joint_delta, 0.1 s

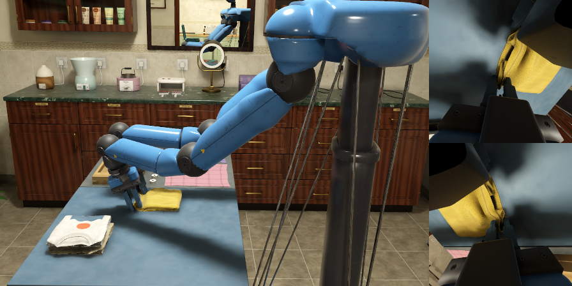R joints -8 39 57 5 -114 -79, 576 -126 18, -33 3 -94, 95 -1 -33, 16. L joints -20 41 53 14 -108 -47, 557 -13 18, -32 -13 -94, -88 -33 34, 18. Torso joints 631. Base. Camera 91 1227 644, 15 -94 -30, -99 -17 2

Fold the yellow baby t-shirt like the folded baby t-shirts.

R500522451501498504499 L504518457513500496497 B500500500
